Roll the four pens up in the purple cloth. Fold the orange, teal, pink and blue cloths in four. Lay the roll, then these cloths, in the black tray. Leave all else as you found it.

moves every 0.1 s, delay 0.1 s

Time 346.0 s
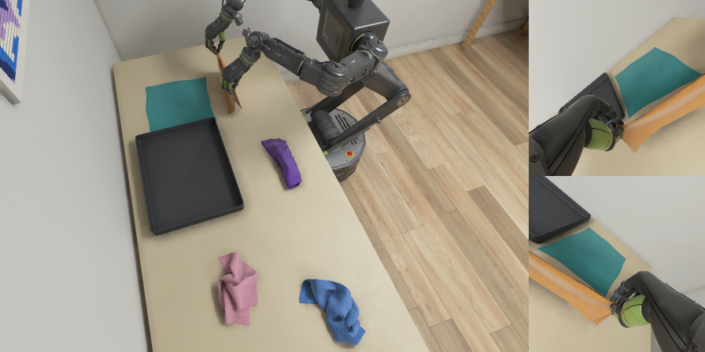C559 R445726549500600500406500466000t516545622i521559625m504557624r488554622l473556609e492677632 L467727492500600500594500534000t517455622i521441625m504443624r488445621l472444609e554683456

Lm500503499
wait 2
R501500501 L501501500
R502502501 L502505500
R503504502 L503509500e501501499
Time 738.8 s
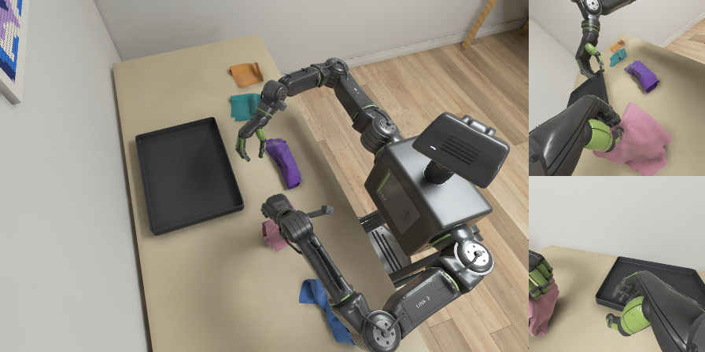C559 R489722405514580442406492466030t515525624i521570625m504570625r487571622l473573609e563705489 L512731354497600506537507407000t516455621i520440625m504442624r487447622l472444609e563702269

R505501491491499496500i500501500m501500500r500499500l500499500 L501479487503501501500e506493492
R505501491491499496500t500503500i500498500m500498500 L500479487503501501500
R504501491490499496500t500500501r500499500l500499500 L500479487503501501500
R505502490490500495500t500504500 L500480487503501501500
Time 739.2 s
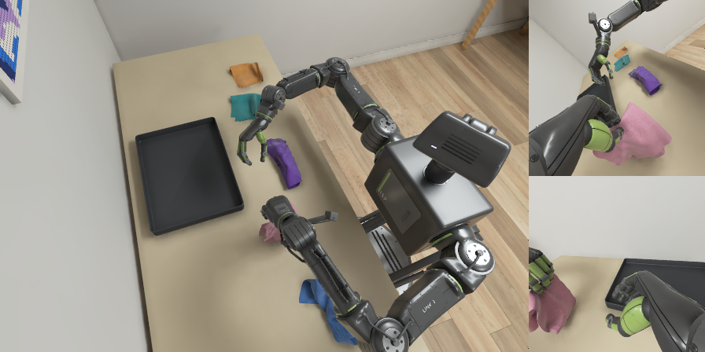C559 R490723401519571432406492466030t515525624i521570625m504570625r487570622l473572609e564704489 L512722349496599511535512407000t516455621i520440625m504442624r487447622l472444609e566700265

R505501490491500496500t500499500 L500479488503501502500
R504500492493499497500t500499500 L500483489502501501500
R503500494494499498500 L500487492502501501500
R502499496497500499500 L500493496
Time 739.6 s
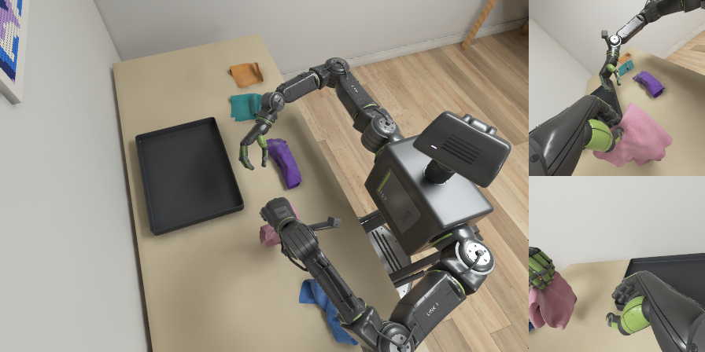C559 R492724397524559423406493466028t515526624i521569625m504569625r487569622l473571609e564705489 L511713344494599516534517407000t516455621i520440625m504442624r487447622l472444609e568698263

L501497498500500500500
hold
L501499500
hold
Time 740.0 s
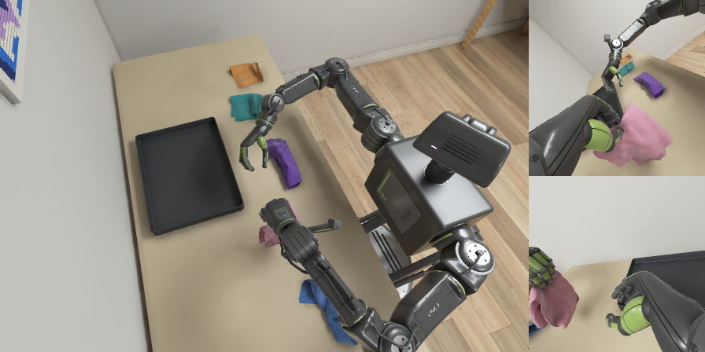C559 R492724396524557422406493466028t515526624i521569625m504569625r487569622l473571609e564705489 L511712343494599516533517407000t516455621i520440625m504442624r487447622l472444609e568698263

hold
hold
hold
hold
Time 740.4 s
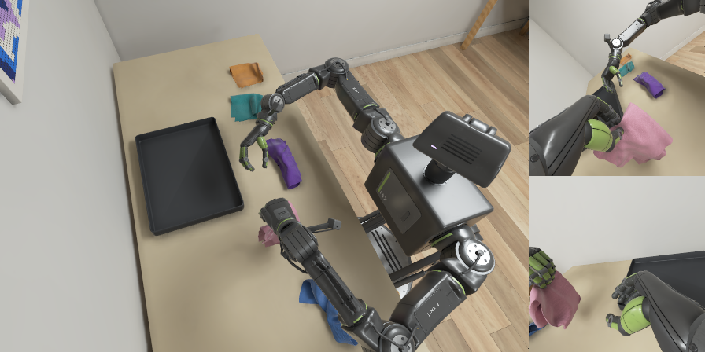C559 R492724396524557422406493466028t515526624i521569625m504569625r487569622l473571609e564705489 L511712343494599516533517407000t516455621i520440625m504442624r487447622l472444609e568698263

R502499499
hold
hold
hold
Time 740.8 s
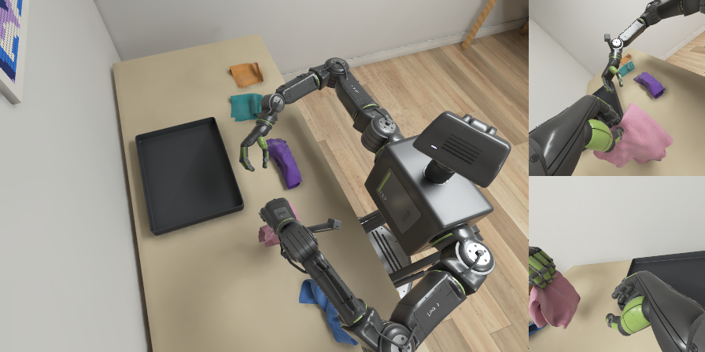C559 R492724396524557422406493466028t515526624i521569625m504569625r487569622l473571609e564705489 L511712344494599516533517407000t516455621i520440625m504442624r487447622l472444609e568698263

hold
hold
hold
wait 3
R501498499500499500500 L503497499500503501500
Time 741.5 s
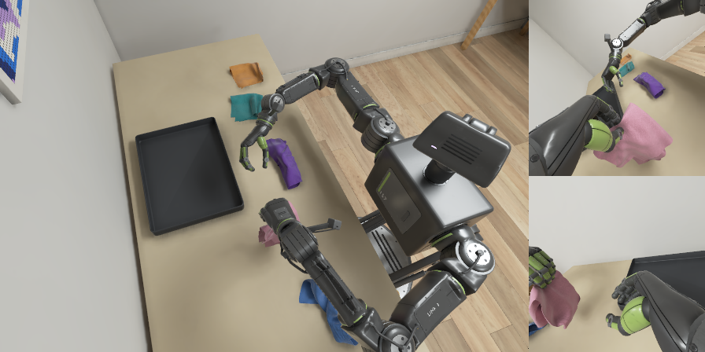C559 R492724396524557422406493466028t515526624i521569625m504569625r487569622l473571609e564705489 L511712343494599516533517407000t516455621i520440625m504442624r487447622l472444609e568698263

R502497498500498500500 L505495499500506502500
R502497498500497500500 L506493499500510503500
R502496498500497500500 L507492499500513504500
R501496498500497500500 L507491499500514505500
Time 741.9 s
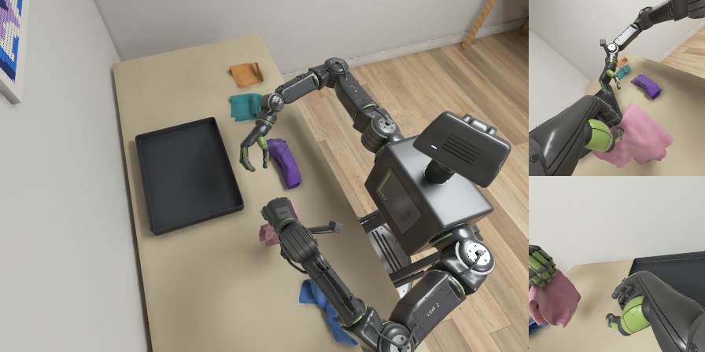C559 R492723396526557422407493464028t515526624i521569625m504569625r487569622l473571609e563705489 L512711343493598516525518405000t516455621i520440625m504442624r487447622l472444609e567698264

R502497497500497500500 L507491499500514505500
R502497498500497500500 L508491499500514504500
R502496498500497501500 L508491499500513504500e497497505
R502496498500496500500 L507491499499513504500e498494505
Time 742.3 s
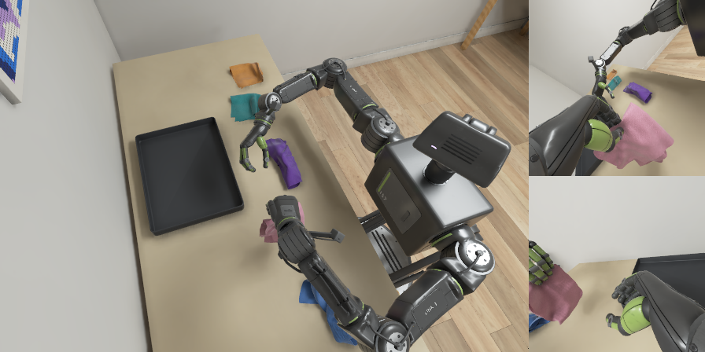C559 R493722395530557424409493460028t515526624i521569625m504569625r487569622l473571609e561704488 L514707343490598518503519402000t516455621i520440625m504442624r487447622l472444609e566699266

R502497498500496500500 L507491499499514504500
R501497498500497500500 L507490499500514504500
R501497498500497500500 L507491499500514504500
R502497498500497500500 L507491498500514504500
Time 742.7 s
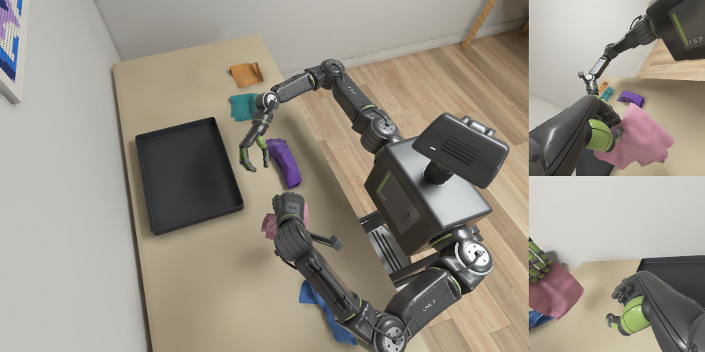C559 R493721394534557425411493454028t515526624i521569625m504569625r487569622l473571609e559705487 L517703343488597521479518404000t516455621i520440625m504442624r487447622l472444609e564697269

R503497498500497500500 L506490499500514504500
R502497498500497500500 L506491499500514503500
R502497498500497500500 L507491499501514503500
R502496498500497500500 L506491498502514503500
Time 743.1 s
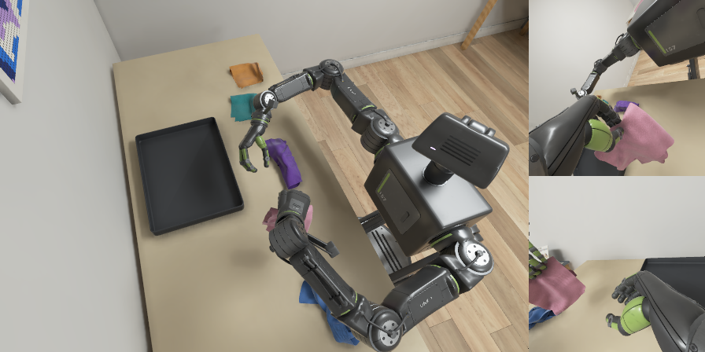C559 R493721394537557427413493451028t515526624i521569625m504569625r487569622l473571609e558705486 L519700343488597523460517410000t516455621i520440625m504442624r487447622l472444609e562696272

R502496498500497501500 L506491498502514503500
R502496498500497501500 L506491498502514503500e496493509
R502497498500497500500 L506491499502514502500e498489508
R502497498500497500500 L505491499502514502500e499488508
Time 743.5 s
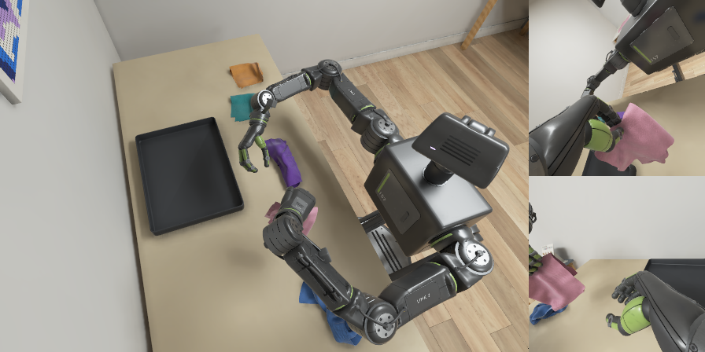C559 R494719393540557429416493447028t515526624i521569625m504569625r487569622l473571609e556704486 L521696342489595529441517421000t516455621i520440625m504442624r487447622l472444609e560694276

R502497498500497500500 L505492498502513502500e497489509
L505493499501511502500
R502498499500499500500 L504495499501508502500
L503496499
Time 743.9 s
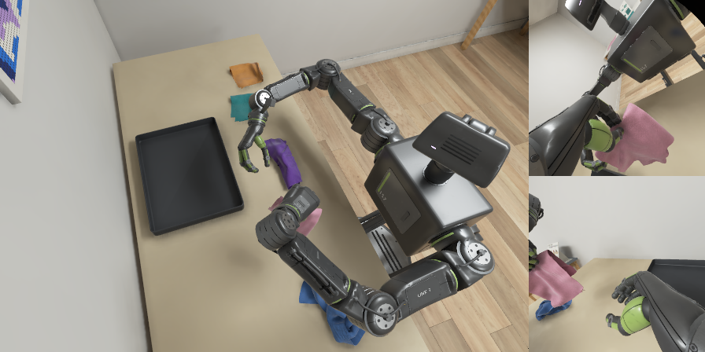C559 R494719393543557430418493444028t515526624i521569625m504569625r487569622l473571609e555703485 L523693342492594533427517434000t517455621i520440625m504442624r487447622l472444609e559690280

hold
R501498499 L501499499500500500500
hold
hold
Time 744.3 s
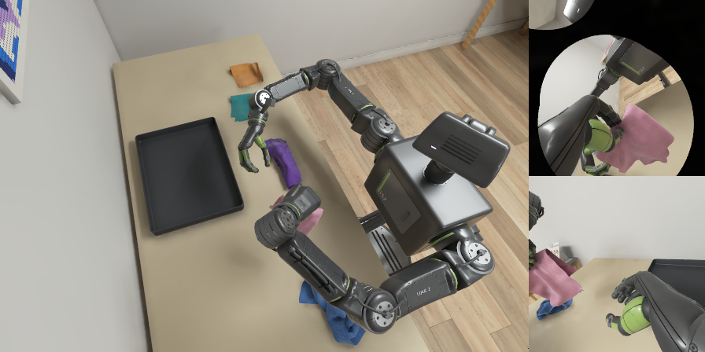C559 R494719393543557430418493443028t515526624i521569625m504569625r487569622l473571609e555703485 L523692342493594534424517437000t517455621i520440625m504442624r487447622l472444609e559689280

hold
hold
hold
hold
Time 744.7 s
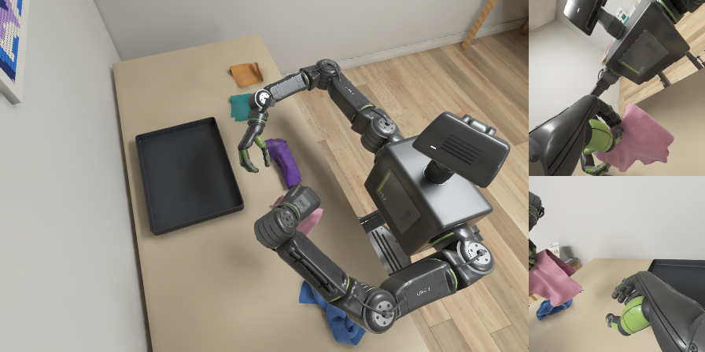C559 R494719393543557430418493443028t515526624i521569625m504569625r487569622l473571609e555703485 L523692342493594534424517437000t517455621i520440625m504442624r487447622l472444609e559689281

hold
hold
hold
R498498495500498500500 L502499500500499500500
R495498490500495500500 L502499500500497500500
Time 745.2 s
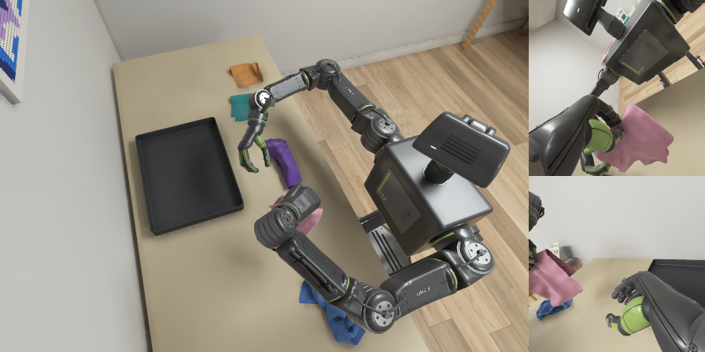C559 R494718392544557431419493442028t515526624i521569625m504569625r487569622l473571609e554703484 L523692342493594534425517437000t517455621i520440625m504442624r487447622l472444609e559690280

R492499483500492500500e478493485 L501499499500496500500
R490498479500490500500e472492480 L501499499500495500500
R489497477500490500500e471493477 L502499499500494500500
R490498477500490500500e471497475 L502499499501493500500
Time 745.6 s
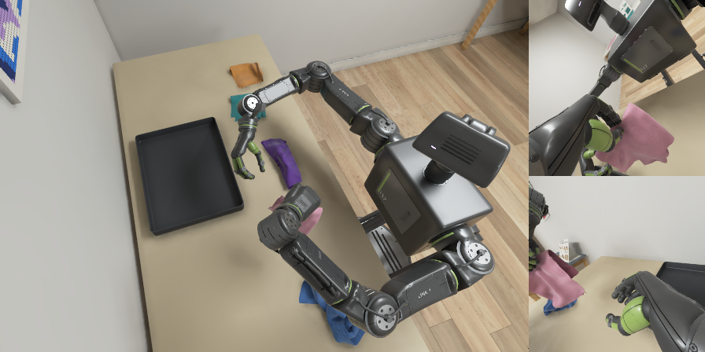C559 R490718385552557436426493433028t515526624i521569625m504569625r487569622l473571609e545701479 L523692342491594533429517432000t516455621i520440625m504442624r487447622l472444609e559690279

R491498477500489501500e473500474 L502498500501493500500
R492499476500489501500e473505472 L502498500500494500500
R493499475500489500500e473507469 L502499499500494501500
R494499475500489500500e475508468 L502499499500493501500
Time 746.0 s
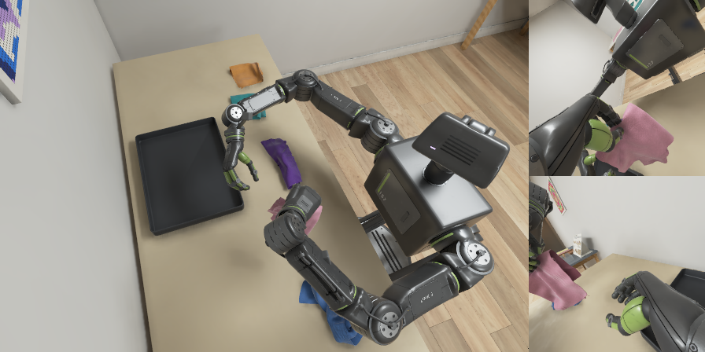C559 R486718375562557446438493422028t515526624i521569625m504569625r487569622l473571609e533701467 L523692342488594532436517425000t516455621i520440625m504442624r487447622l472444609e561691275

R495499475500490500500e477509467 L502499499500493500500
R496499475500490500500e479508466 L502498500500493500500
R496499475500489501500e480508463 L502499500500493500500
R497498475500489501500e482505462 L502498499500494500500
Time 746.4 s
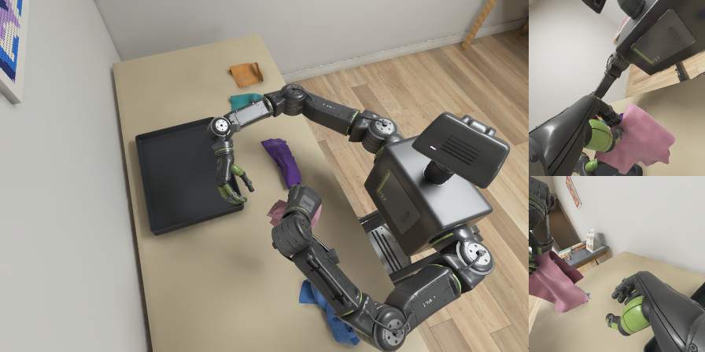C559 R483718364571557458454493412028t515526624i521569625m504569625r487569622l473571609e521705449 L523692342483594530445517418000t516455621i520440625m504442624r487447622l472444609e563691271

R499499480500492500500e487505467 L502499499500495500500e500501498
R500498485500494500500e492504476 L502498500501496500500e501500497
R501499493e496502486 Le501499498
L501500500500499500500
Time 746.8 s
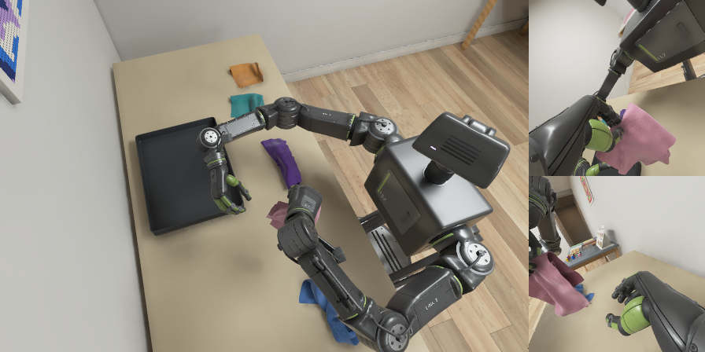C559 R483718357574557465462493408028t515526624i521569625m504569625r487569622l473571609e517706440 L523692342482594530450518415000t516455621i520440625m504442624r487447622l472444609e564691270

R501498500
hold
L502499499
hold
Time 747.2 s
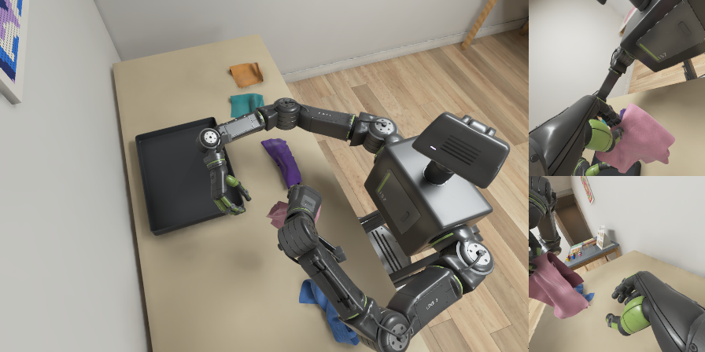C559 R483718357574557465462493408028t515525624i521569625m504569625r487569622l473571609e517706439 L523692342482594530451517415000t516455621i520440625m504442624r487447622l472444609e564691269

hold
hold
hold
hold
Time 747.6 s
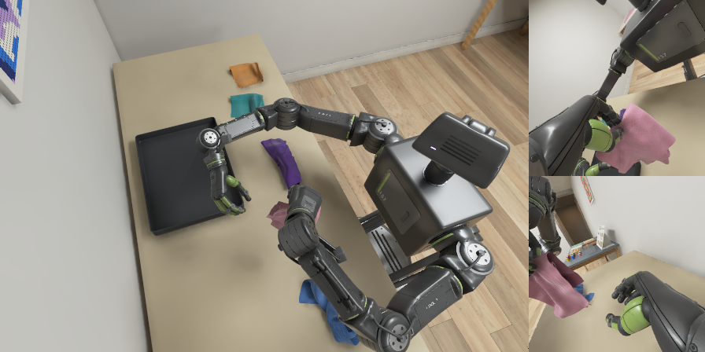C559 R483718357574557465462493408028t515525624i521569625m504569625r487569622l473571609e517706439 L523692342482594530450517415000t516455621i520440625m504442624r487447622l472444609e564691269

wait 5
R503495496500499501500l500499500
R504491493501498502500
R505487489502497504500e496498488
R506485487502497505500t500501500i500501500r500499500
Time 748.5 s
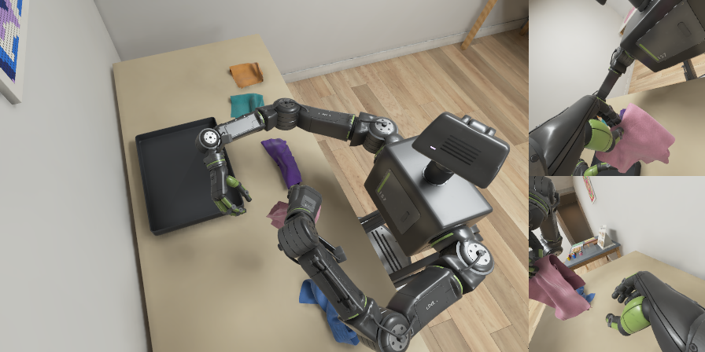C559 R484716356574559467464493407028t515525624i521569625m504569625r487569622l473571609e516705438 L523692342482594530450517415000t516455621i520440625m504442624r487447622l472444609e564691269

R508484485501496504500i500499500m500499500
R508483485501496505500i500501500m500500501
R508485484502496505500t500505499i500498500m500499500
R509485484502495505500t500501500i500501500r500499500l500499500
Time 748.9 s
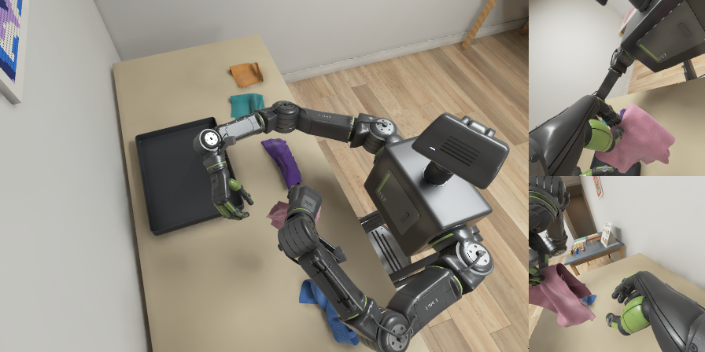C559 R486710350571565473470493405027t515526624i521569625m504569626r487568622l473571609e515703432 L523692342482594530450517415000t516455621i520440625m504442624r487447622l472444609e564691269

R510489485501495506500t500499500i500498500
R511491486501495506500t500499500i500501500l500499500
R513494489501496505500t500504499i500499500m500499500
R515495492501496504500t500499500i500499500
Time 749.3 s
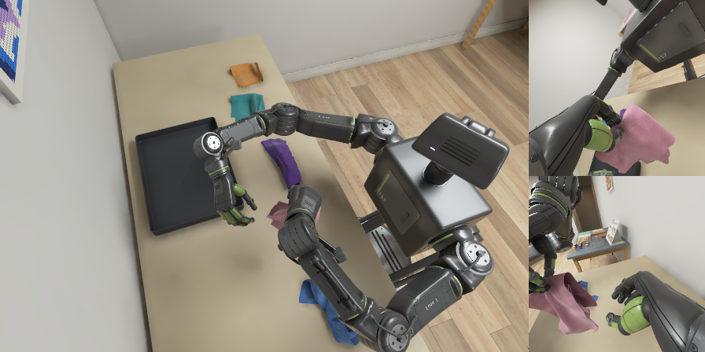C559 R491706343567572480479493403025t515528624i521568625m504568625r487567621l473570609e514698426 L523692342482594530450517415000t516455621i520440625m504442624r487447622l472444609e564691269

R515496495501497503500t500503500
R515497496500498502500t500498500
R513499497500499501500
R511499497t500498500
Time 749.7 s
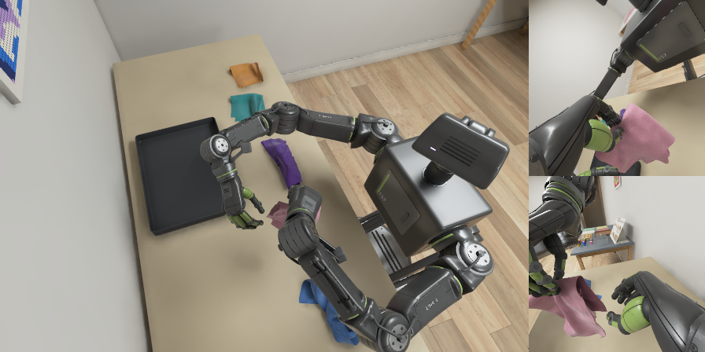C559 R496705341565574483482493402023t515529624i521567625m504567625r487567621l473570609e514698427 L523692342482594530450517415000t516455621i520440625m504442624r487447622l472444609e564691269

R511499497
R511499497e501498505
R510499498
R510499499
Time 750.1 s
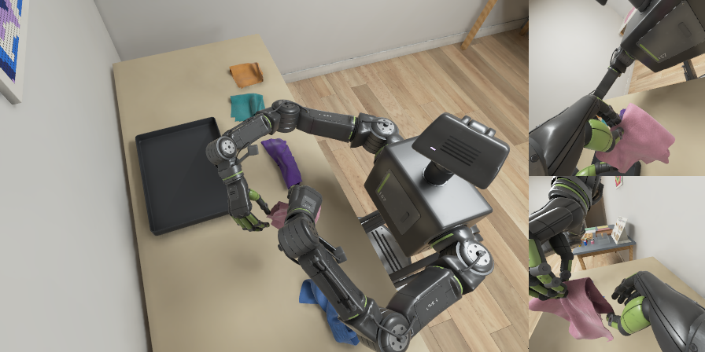C559 R500705340565574483482493402024t515527624i521567625m504567625r487567621l473570609e515698429 L523692342482594530450517415000t516455621i520440625m504442624r487447622l472444609e564691269

R509500499
R507500500
hold
hold
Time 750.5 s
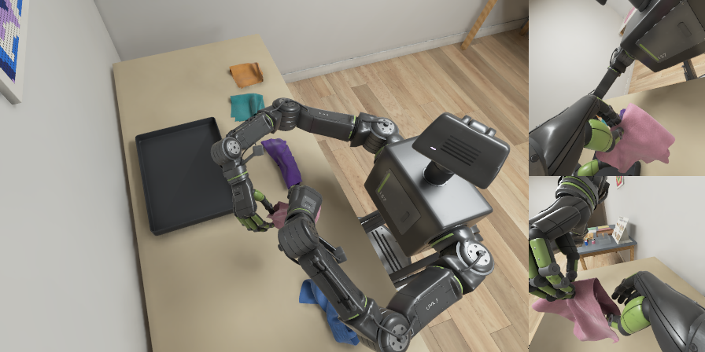C559 R503705340565574483482493402025t515527624i521567625m504567625r487567621l473570609e515698431 L523692342482594530450517415000t516455621i520440625m504442624r487447622l472444609e564691269

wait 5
R502499501t500501500r500497500l500497500
R502499502t501506499i500498500m500498500r500495500l500495500
R502499503t500504500i500496500m500495500r500495500l500495500
R502499504i500491500r500495500l500494500
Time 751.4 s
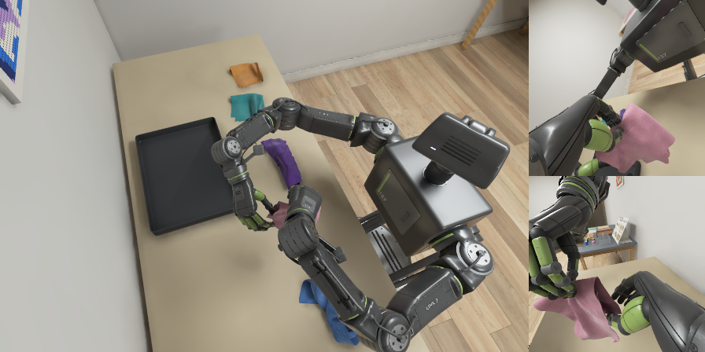C559 R503705341565574483482493402019t515531624i521565625m504565625r487563622l473565610e515698432 L523692342482594530450517415000t516455621i520440625m504442624r487447622l472444609e564691269

R502499504t500501501i500496500m500495500r500495500l500495500
R502499503t500502500i500496500m500495500r500495500l500494500
R501499502t500503500i500496500m500495500r500495500l500494500
R501499502t500504500m500495500r500495500l500494500
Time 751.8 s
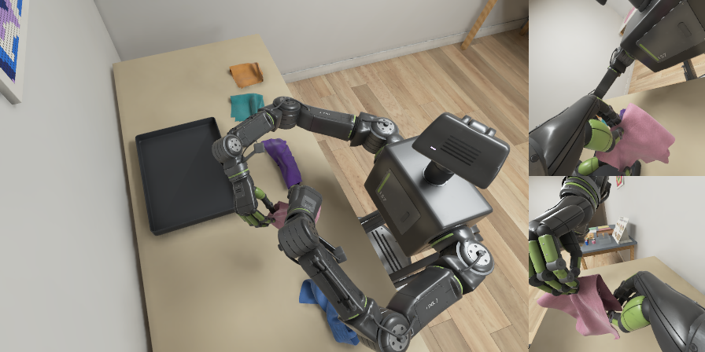C559 R503705342565574483482493402011t515533624i521559625m504559625r487557622l473558610e515698433 L523692342482594530450517415000t516455621i520440625m504442624r487447622l472444609e564691269

Ri500496500m500495500r500495500l500494500
Rt500504500i500495500m500495500r500495500l500494500
Rt500504500m500495500r500495500l500494500
Rt500504500i500495500m500495500r500495500
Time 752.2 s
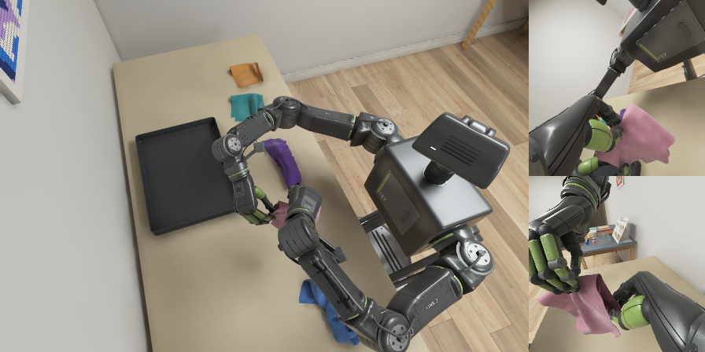C559 R503705343565574483482493402002t515537624i521554625m504553625r487552622l472552610e516698433 L523692342482594530450517415000t516455621i520440625m504442624r487447622l472444609e564691269

Rt500504500i500495500m500495500r500496500
Rt500505500i500495499m500495500
Rt500506500i500494498
Ri500496499m500498499
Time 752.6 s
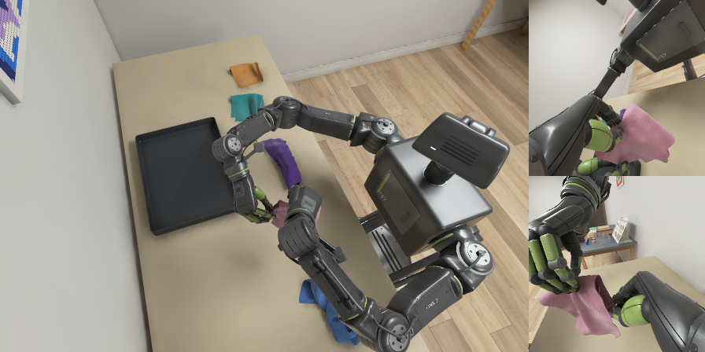C559 R503705343565574483482493402000t515537626i521550626m504548626r487547622l473549610e516698433 L523692342482594530450517415000t516455621i520440625m504442624r487447622l472444609e564691269

Rt501512496i499493498m500496498
Rt502519493i498490496m501494497
Rt502522491i498487495m501493497
hold
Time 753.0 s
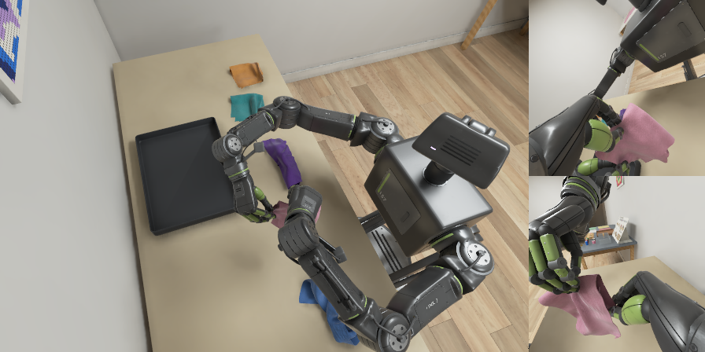C559 R503705343565574483482493402000t515539625i521550626m504547626r487547622l473549610e516698433 L523692342482594530450517415000t516455621i520440625m504442624r487447622l472444609e564691269

Lm500504499
L502498499t500496498i500508497m500502499r500497500l500498500
L502497498t499507501i501500499m500497500r500492500l500493500
L503497498t499520503i501490500m500488500r500484500l500486500
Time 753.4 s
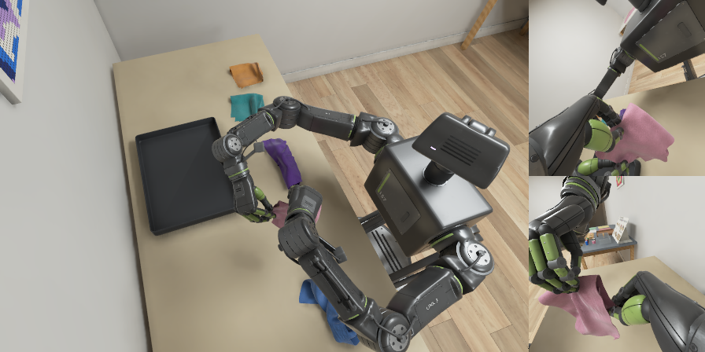C559 R503705343565574483482493402000t515539625i522549625m504547626r487547622l473549610e516698433 L523692342482594530450517415000t516456621i520441625m504442625r487445622l472443609e564691269

L503497498t499522503i501488501m500487501l500489500
Lt499516502m500491501r500491500l501491500
Lt500506500r500496500l500495500
Lt500501500
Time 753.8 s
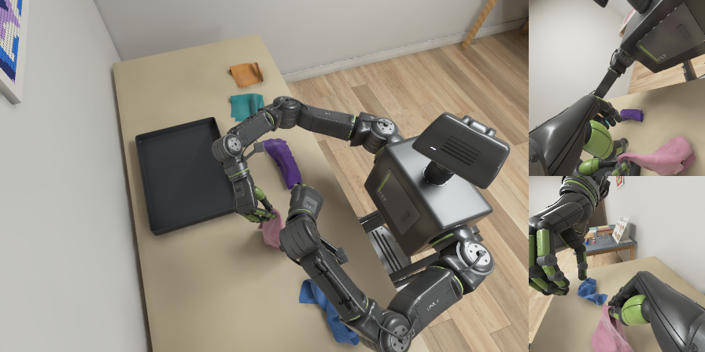C559 R503705343565574483482493402000t515539625i522549625m504547626r487547622l473549610e516698433 L524691341482594530450517415032t515477624i521430626m504430625r487430622l473429610e565691269

hold
hold
R501498501500500501500 L504495497499498499500
R500497502 L507490494498496497500
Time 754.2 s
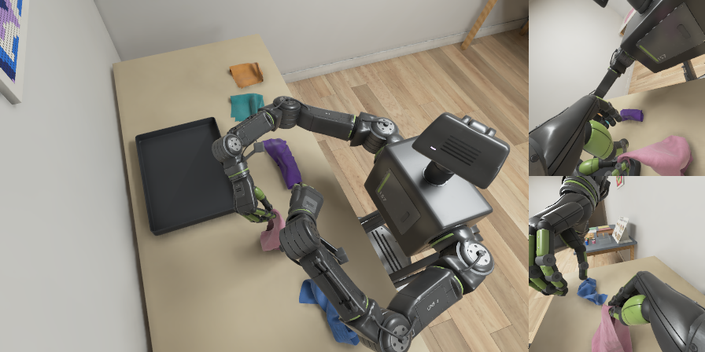C559 R503705343565574483482493402000t515539625i522549625m504547626r487547622l473549610e516698433 L524691341482594529452517414032t515477624i521429626m504430625r487429622l472427610e565690269

R499496503500501501500 L511484490497493495500
R498495504500502502500 L513481487497490493500
R499493504501503503500 L513484484497487492500
R500492502501504504500 L511491483498486491500
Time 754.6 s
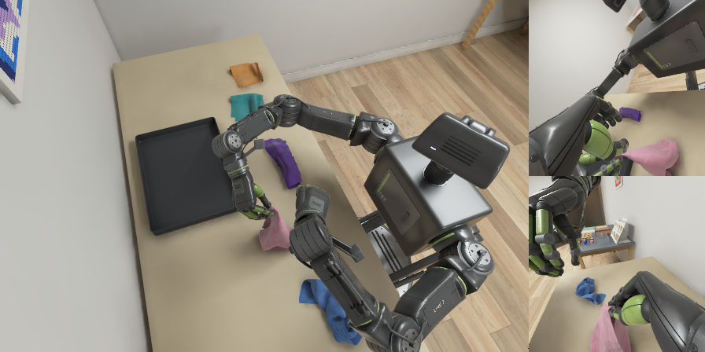C559 R502704344563576482480493402000t515539625i522549625m504547626r487547622l473549610e516698434 L528685336487596523463517409032t515477624i521429626m504430625r487429622l472427610e568687267

R501491500501505505500 L509496482499486491500e515496484
R501489500500506505500 L507499481500485492500i500501500
R501487500500506506500 L506501481500485493500
R502486500501507506500 L507502483499485493500
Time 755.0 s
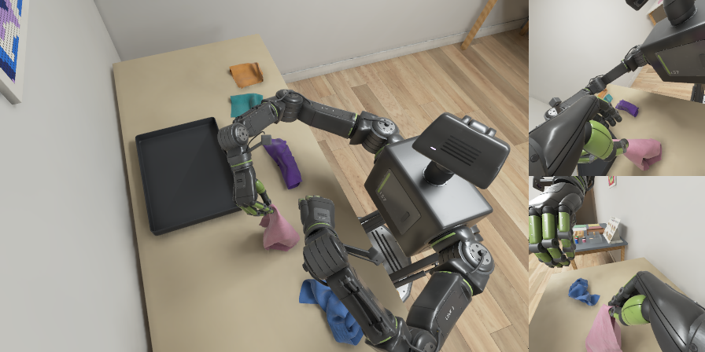C559 R501700344556580478473492404000t515539625i522549625m504547626r487547622l473549610e517695437 L532684328494598520487519403032t515477624i521430626m504430625r487429622l472427610e574685259

R502485500501508507500 L507503483499485493500
R502485500501508508500 L506503483500485493500t500499500i500501500m500501500r500501500
R502485500501508508500e506484508 L505503484500485492500i499500500
R502485500501509508500 L505503485500485492500
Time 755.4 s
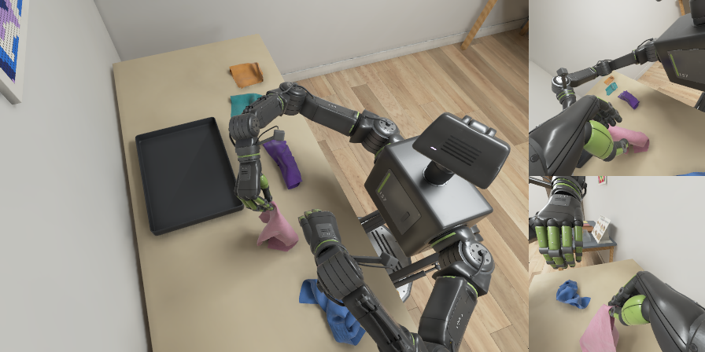C559 R501694344542587473462490408000t515539625i522549625m504546626r487547622l473549610e520688442 L534686320502598518515518403031t515476624i521431626m504430625r487430622l472427610e582686251

R502484501501509508500 L505504485500485493500
R503485500501508508500 L505505486500485493500l500501500
R503486500501508508500 L504505486500485492500i501500500e517499490
R502487500502508507500 L503505486501486492500
